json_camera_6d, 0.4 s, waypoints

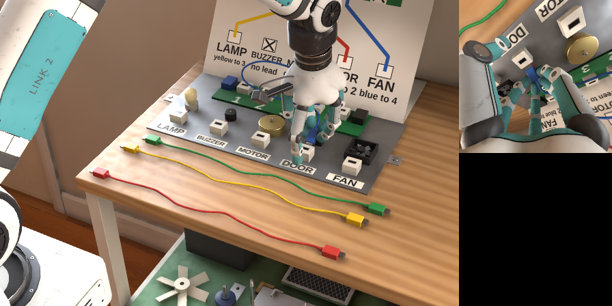R 147 -41 1207, 10 71 70, 46 -65 60, 55, tips 0 -74 147, 15 -4 150, 10 13 147, -10 13 147, -14 -4 150. Base. Camera 1583, -4 -78 -62
{"arm": {"position": [0.147, -0.041, 1.207], "rotation": [-0.880, -0.263, 0.395, 0.464, -0.651, 0.601], "gripper": 0.055, "thumb": [0.000, -0.074, 0.147], "index": [0.015, -0.004, 0.150], "middle": [0.010, 0.013, 0.147], "ring": [-0.010, 0.013, 0.147], "little": [-0.014, -0.004, 0.150]}, "base": [0.000, 0.000, 0.000]}

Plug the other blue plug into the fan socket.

{"arm": {"position": [0.144, -0.042, 1.200], "rotation": [-0.881, -0.260, 0.396, 0.468, -0.609, 0.640], "gripper": 0.055, "thumb": [0.000, -0.074, 0.147], "index": [0.012, -0.003, 0.148], "middle": [0.010, 0.013, 0.147], "ring": [-0.009, 0.013, 0.147], "little": [-0.010, -0.005, 0.148]}, "base": [0.000, 0.000, 0.000]}
